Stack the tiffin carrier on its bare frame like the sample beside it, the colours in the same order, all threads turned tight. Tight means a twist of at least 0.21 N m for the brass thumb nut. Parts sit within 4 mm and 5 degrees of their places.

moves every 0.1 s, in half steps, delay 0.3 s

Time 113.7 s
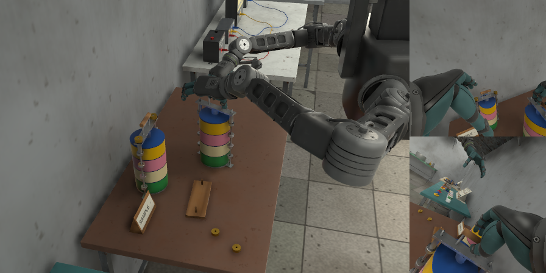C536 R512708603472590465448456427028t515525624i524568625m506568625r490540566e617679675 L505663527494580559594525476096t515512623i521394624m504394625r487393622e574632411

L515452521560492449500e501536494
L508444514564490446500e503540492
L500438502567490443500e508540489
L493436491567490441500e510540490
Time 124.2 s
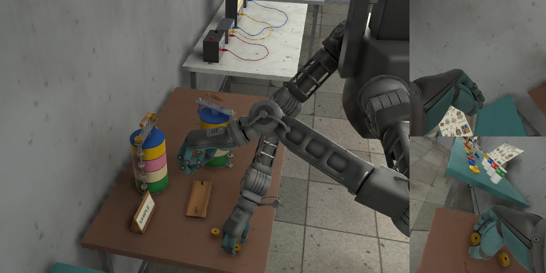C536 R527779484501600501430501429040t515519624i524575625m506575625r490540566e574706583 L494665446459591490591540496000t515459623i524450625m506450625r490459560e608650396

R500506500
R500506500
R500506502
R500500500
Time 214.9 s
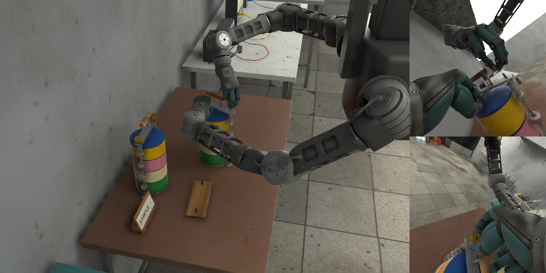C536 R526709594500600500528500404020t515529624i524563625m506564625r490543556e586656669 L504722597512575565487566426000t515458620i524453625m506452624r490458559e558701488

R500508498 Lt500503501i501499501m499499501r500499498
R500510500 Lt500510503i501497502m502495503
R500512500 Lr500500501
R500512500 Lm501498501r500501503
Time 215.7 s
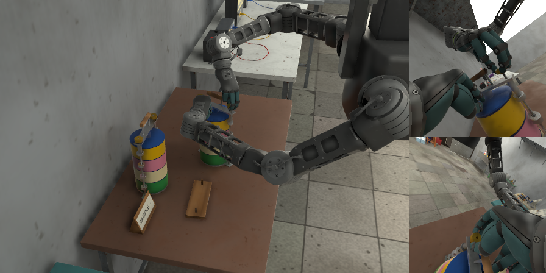C536 R526712594500600500528500404019t516529624i524563625m506564625r490543556e586657669 L504722597511575565487566426000t515463622i524451625m505450626r490457557e558701488

Lt504474485i496514492m497513492r500499498
Lr500499498
Lt503476484i498515492m496512492
Lt503478485i498514493m496511493r500499498
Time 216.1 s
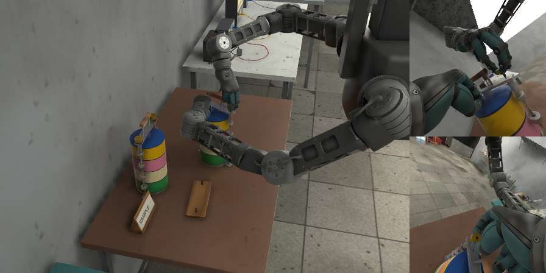C536 R526712594500600500528500404019t516529624i524563625m506564625r490543556e586657669 L504722597511575565487566426000t515455620i522451625m507453623r490458558e558701488

R500496500 Lt501485490i500510496m496507496r500499498
R500492502 Lt500492495i504506498m496502499r500499498
R500492502 Lt500500499i505501501m498498502r500499498
R500496500 Lt499511503i502495502m501494504r500499498
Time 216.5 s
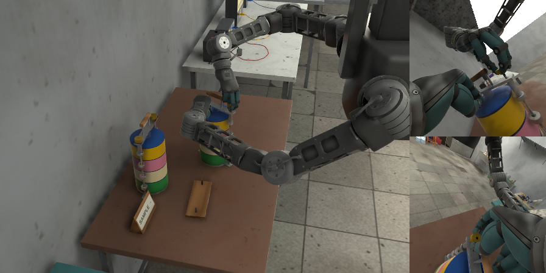C536 R526712594500600500528500404019t516529624i524563625m506564625r490543556e586657669 L504722597511575565487566426000t515457619i519451624m507454623r490456556e558701488

Lt498511503m501494503r500500501
Lt499507502i500498500m501497501r500502503
Lt501487496i497508497m500507496r500502505
R500500500500500502500 Lt504471487i494516492m499515490r500501503
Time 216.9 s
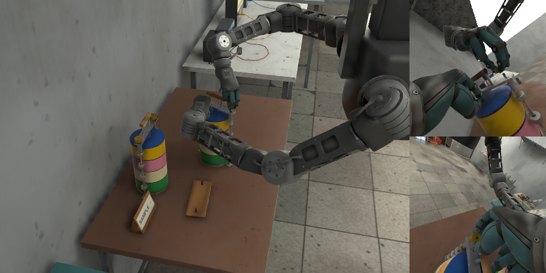C536 R526711594500600500528500404020t516529624i524563625m506564625r490543556e586657669 L504722597511575565487566426000t514460619i525449626m504450625r490456554e558701488

R500502500 Lt505469485i494516492m499516490r500500501
R500506500 Lt503479490i496510495m499511493r500499498
R498508500 Lt501487493i498506497m496507496
R498508500 Lt499495497i499503499m496503498r500499498
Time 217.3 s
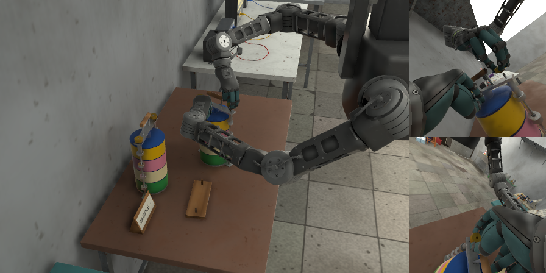C536 R526711594499600500528500404020t516529624i524563625m506564625r490543556e586657669 L504722597511575565487566426000t515456618i524454624m507452623r490458558e558701488

R500508500 Lt499504501i500499501m499499501r500499498
R500506500 Lt499511504i501496502m502495503r500499498
R500506500 Lr500500501
R500506500 Lr500502503
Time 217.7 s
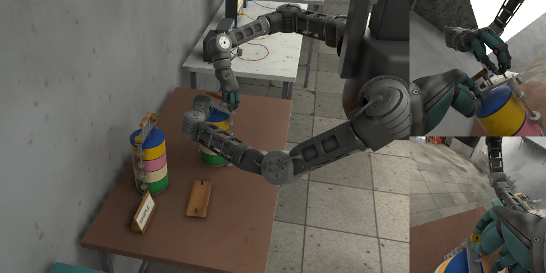C536 R526712594499600500528500404020t516529624i524563625m506564625r490543556e586658669 L504722597511575565487566426000t514454618i525452625m503454623r490457556e558701488

R500506500 Lt501493498i498504499m500504498r500502504
R500504500 Lt503477491i496512495m500512493
R500504500 Lt505467483i494517491m499517489r500500501
Lt503476488i496512493m500512492r500499497
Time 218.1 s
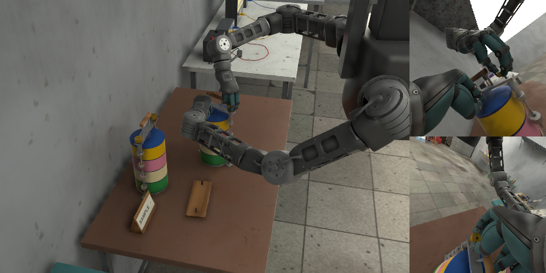C536 R526714594499600500528501404019t516529624i524563625m506564625r490543556e586658669 L504722597511575565487566426000t514464621i525449626m505449626r490457557e558701488

Lt502487494i497507497m500507496r500499497
Lt500495497i501505498m499503498
Lt500504500i505503500m500499501r500499498
Lt499511503i502498501m502496503r500499498
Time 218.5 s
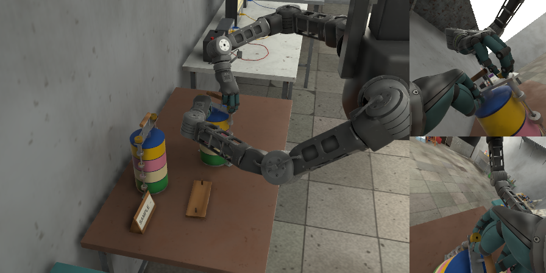C536 R526714594499600500528500404019t516529624i524563625m506564625r490543556e586658669 L504722597511575565487566426000t515454619i521451625m506453623r490458558e558701488

L500504498t499510502r500500501
L499510496r500501503
L499512496t501493498i499505498m500504497r500502505
L499512496t503477491i496512494m500511492
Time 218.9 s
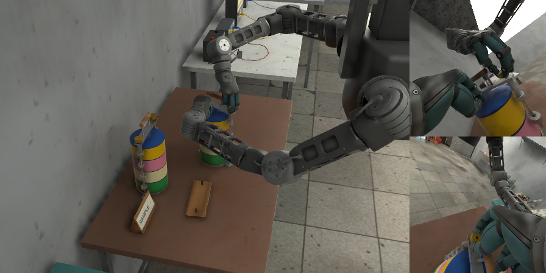C536 R526714594499600500528500404019t516529624i524563625m506564625r490543556e586658669 L504722597511575565487566426000t514459620i525449626m505451625r490456554e558701488

Rt500513496m500491496 L501514496t505467484i494517491m499516489r500500501
L499514496t504476488i496511494m498512492r500499497
L499516496t502484493i496511496m497511495
L501518496t502490496i499511496m498510496
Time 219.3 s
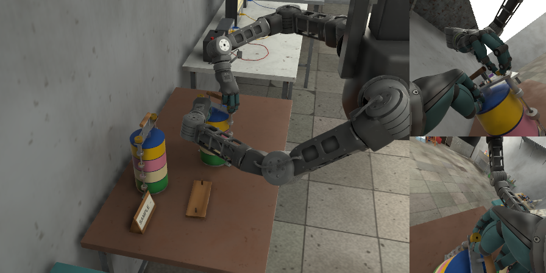C536 R526714594499600500528500404019t516529624i524563625m506564625r490543556e586658669 L504724596511575565487566426000t515457619i524453624m507452624r490458559e559701488

L503520496t501494499i501510497m497508498r500500501
Lt500500501i498505498m498506498r500501503
Lt500503502i498502499m500503499r500501504
Lr500501504
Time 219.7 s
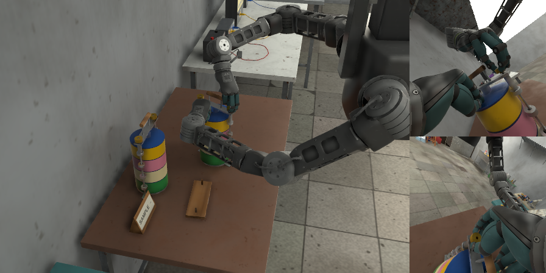C536 R525714594499600500528500404020t516529624i524563625m506564625r490543556e586658669 L503724595511574566487567427000t515455620i525453625m506452625r490457556e559702488

R502500500500502500500t500514496i498494498 Li498504498m500504498r500501503
R500500500500532500500t500516495i498493498m500490496 L504522499
R500502500500572498500 L504524499
R500502502500592500500 L504526499r500500501
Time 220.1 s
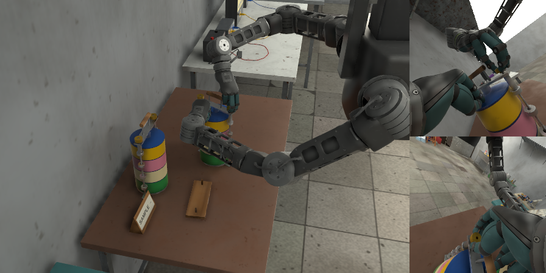C536 R525714594499600500528500404020t516529624i524563625m506564625r490543556e586658669 L503724595511574566487567427000t515455620i524452625m506451625r490459561e559702488

R500500502500592500500e558478530 L505528497
R500500500500588500500
R500500500500582502500
R502500500500578502500
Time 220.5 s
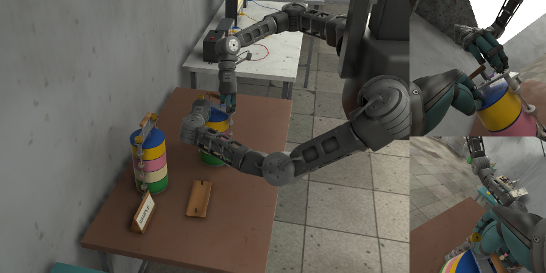C536 R525714594500600501478501402019t516529624i523563625m507564625r490543556e597656675 L503725595511574566487567427000t515455620i524452625m506451625r490459562e559702488

R500500500498564502500
R500500500498534500500 L505528497
R500500500500510500500
hold
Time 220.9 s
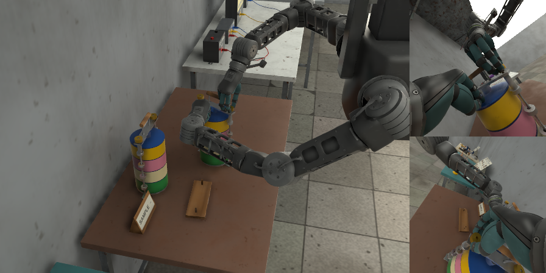C536 R525714594500600501428500431020t516529624i523563625m507564625r490543556e602654677 L503725595511574567487568428000t515455620i524452625m506450625r490459563e559702488

R500500500500500500500
R500500500500498500500t500509498i499496499m500495498
R502500502500492500500t500501500i500499500m500499500
R502502502500476500500t500498500i500502500m500502500
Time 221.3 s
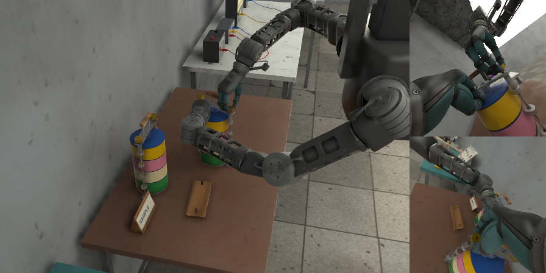C536 R525714594500600500422500438020t516529624i523563625m507563625r490543556e602655677 L503725595511574567486568428000t515454620i524451625m506450625r490459563e559702488

R502502500500448498500t500497500i500503500m500503500
R502502500500428498500
R500500498500418500500
R502500498500414500500 L507530497
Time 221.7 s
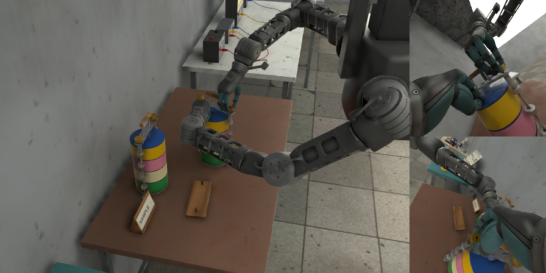C536 R525714594500600500430500429023t516527624i524565625m507565625r490543556e603654677 L503725595511574567486568428000t515454620i524451625m506450625r490459563e559702488

R502500498500408500500
R502502498500404500500
R503502496498422500500
R503500496498460500500
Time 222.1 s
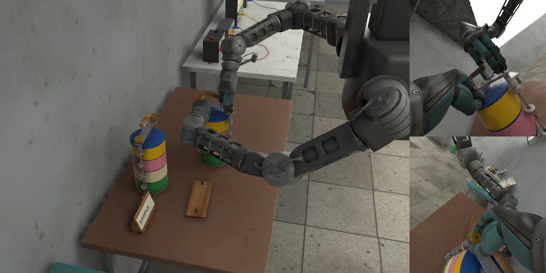C536 R525714594500600501483501401027t516525624i523567625m507567625r490543556e596656675 L503725595511574567486568428000t515454620i524451625m506450625r490459563e559702488

Rt499500500m500501500r500499504
R504502501502498500500i500501500r500498506
Rr500497507
Rr500499505
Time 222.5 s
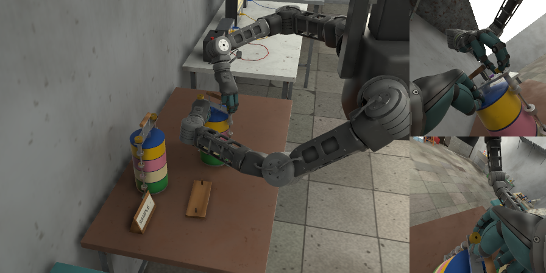C536 R525714594500600499527500404027t516525624i523566625m507567625r490543557e586659669 L503725595511574567486568428000t515454620i524451625m506450625r490459563e559702488

Ri500501500r500500504
hold
R504502499
hold
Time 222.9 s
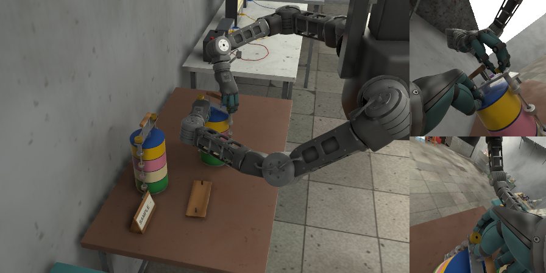C536 R525714594500600500527500404028t515525624i523568625m507568625r490540564e586659669 L503725594511574567486568428000t515454620i524451625m506450625r490459563e559702488

hold
R504500499
hold
Rt500505500i500496500m499495500
R504502499500502498500
Rt500505500i500496500m500495500
R504500499t500499500i500496500m500499500
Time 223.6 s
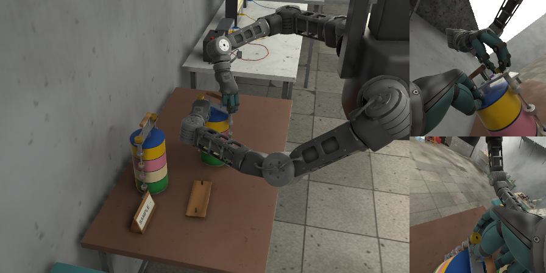C536 R525714594500600500527500404026t515526624i523567625m507567625r490541566e586659669 L503725594511574567486568428000t515454620i524451625m506450625r490459563e559702488

R504500499500502500500t501504499i500499500m500498499
Rt501511497i500497499m500495498r500500498
R504502501500510500500t502518495i499494498m500492497r500500497
R504502501500544500500t502518495i499493498m500492497
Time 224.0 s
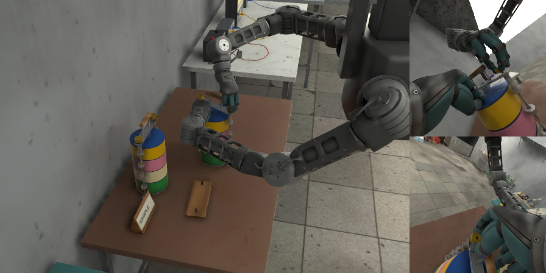C536 R525714594500600501526500403023t515527625i524564626m506564626r490541566e586659669 L503725594511574567486568428000t515454620i524451625m506450625r490459563e559702488

R504502499500580500500i499492498m499491497r500500497e559482535
R506502499500592500500t503517495r500500497
R506500499498588500500
R504502499498584500500m500491496r500500497
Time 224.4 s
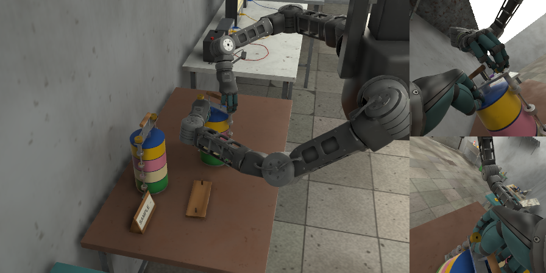C536 R525714594500600501496501400020t514529624i524564625m506564625r490541562e593657673 L503725595511574567486568428000t515454620i524451625m506450625r490459563e559702488

R504502499500582500500
R504500499500578500500
R504500499500552500500r500501498
R504500499500522500500
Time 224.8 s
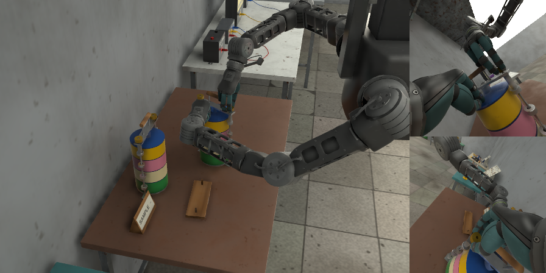C536 R525714594500600501438501421019t514529624i524564625m506563625r490541559e602655677 L503725595511574567486568428000t515454620i524451625m506450626r490459563e559702488

hold
Ri498492497r500501499
Rt503514496i499493498m500492497
R504500499500496500500t501506499i500497499m500497499
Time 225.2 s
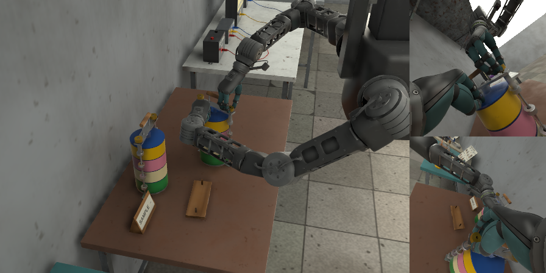C536 R525714594500600500422500438020t514529624i524564625m506564625r490542557e603655677 L503725595511574567486568428000t515454620i524451625m506450626r490459563e559702488

R504502499500488500500t500499500i500501500m500501500r500499501
R504502499500466500500t500497500i500503500m500503500
R504502499500440498500t500497500i500503500m500503500
R504502499500424500500i500502500
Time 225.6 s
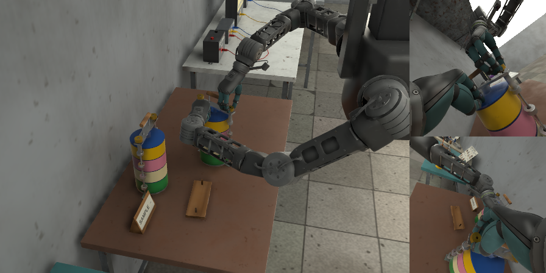C536 R525714594500600500424500435021t515528624i524565625m506564626r490542556e603655677 L503725595511574567486568428000t515454620i524451625m506450625r490459563e559702488

R502502498500416500500t500499500m500501500
R502502500500412500500
R502500498498406500500m500501500r500500501
R502500498498406500500r500499504
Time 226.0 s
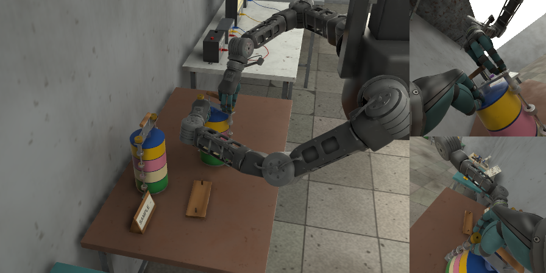C536 R526715594500600501465501406027t515526624i524568625m506567626r490541557e598656676 L503725595511574567487568428000t515454620i524451625m506450625r490459563e559702488

R503500496500436500500r500499506
R502500498500474500500r500499506
R504502501r500500504
hold
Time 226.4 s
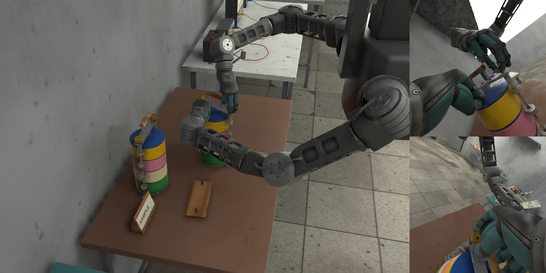C536 R526714594500600500524500403028t515526624i524568625m506568626r490540561e587660670 L503725594511574567486568428000t515454620i524451625m506450626r490459563e559702488

Rt500504500i500495500m500494499r500500502
Rt500505500
R502502500502502500500i500494500m500494500
Rt500499500i500494500m500500499e498494500
